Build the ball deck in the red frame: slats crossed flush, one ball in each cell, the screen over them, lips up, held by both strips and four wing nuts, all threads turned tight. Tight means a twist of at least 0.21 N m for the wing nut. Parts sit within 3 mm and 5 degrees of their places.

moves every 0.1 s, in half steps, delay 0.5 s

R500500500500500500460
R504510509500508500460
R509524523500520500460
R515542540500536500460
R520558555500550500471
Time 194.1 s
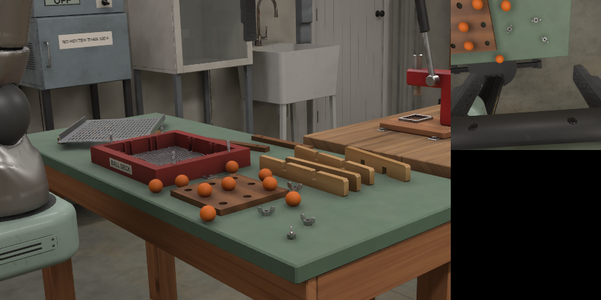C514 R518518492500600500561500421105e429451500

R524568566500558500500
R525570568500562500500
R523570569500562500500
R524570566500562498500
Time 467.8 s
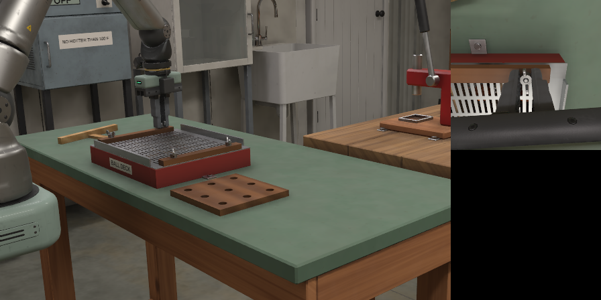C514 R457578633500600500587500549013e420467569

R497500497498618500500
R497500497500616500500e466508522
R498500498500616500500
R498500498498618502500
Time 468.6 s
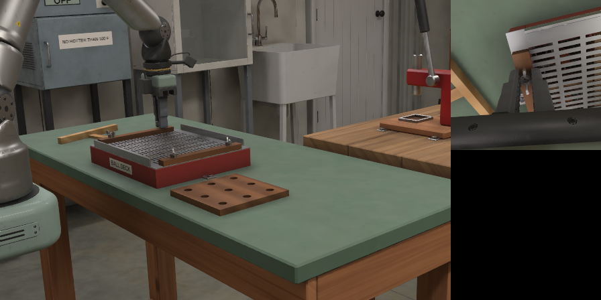C514 R457578633501600500529500404013e407468577

R498502500500618500500
R498502500500618500500e463520526
R498502500500618500500
R498502500500616500500
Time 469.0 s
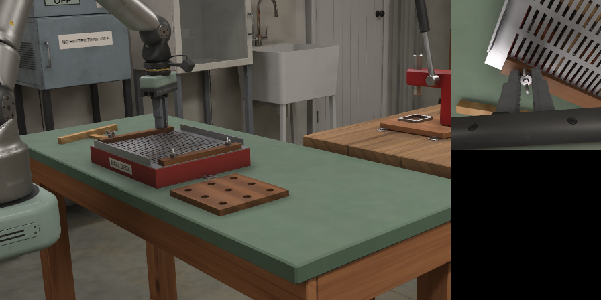C514 R457578633500600500443500418013e401471581

R498502500498598500500
R498500500498554500500
hold
hold
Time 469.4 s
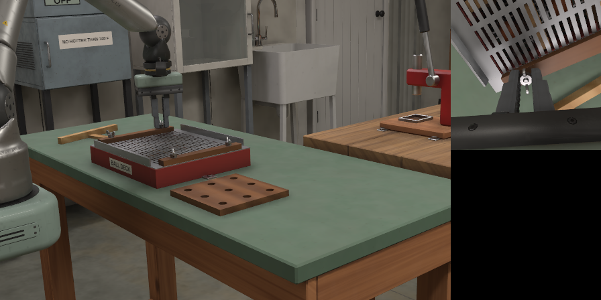C514 R457578633500600500400500505013e393475587

R500500500500498500525
hold
hold
hold
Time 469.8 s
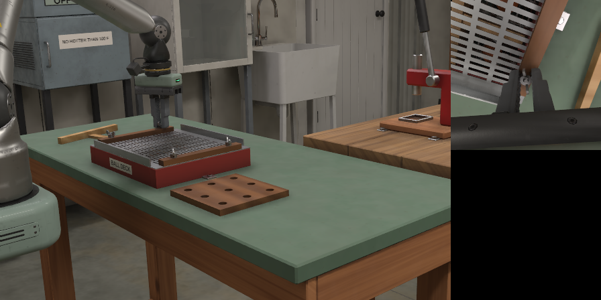C514 R457578633500600500413500549013e390477589

R500500500500496500500
R500500500500460500500
R500500500500414500500
R500500500500388500500
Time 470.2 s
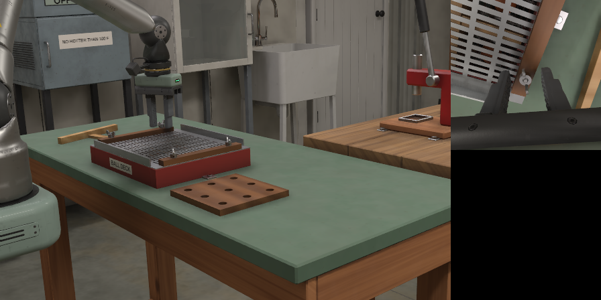C514 R457578633500600500413500548038e390477589

R500500500500382500500
R500500500500382500500e528482480
R500500500500382500500
R500500500500382502500
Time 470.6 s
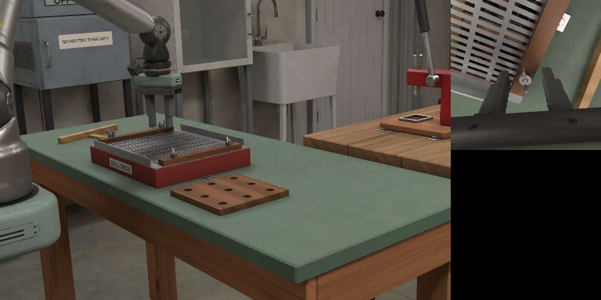C514 R457578633500600500404500528038e392475587

R502500498500382502500
R500498500500382500500
R498498500500382500500
R500500500500384500500
